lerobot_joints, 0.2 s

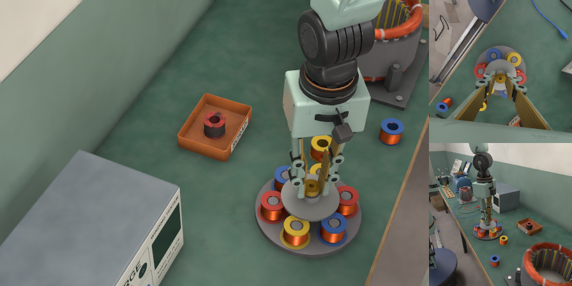R joints -48 40 128 1 12 15, 424 440 95, 0 0 -100, -53 85 0, 31. Torso joints 146. Camera -368 262 1066, 61 29 -74, 42 -91 -1
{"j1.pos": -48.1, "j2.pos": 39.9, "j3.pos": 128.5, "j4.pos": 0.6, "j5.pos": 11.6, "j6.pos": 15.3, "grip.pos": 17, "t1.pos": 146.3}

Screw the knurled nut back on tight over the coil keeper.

{"j1.pos": -48.1, "j2.pos": 39.9, "j3.pos": 128.5, "j4.pos": 0.6, "j5.pos": 11.6, "j6.pos": 17.8, "grip.pos": 12, "t1.pos": 146.2}
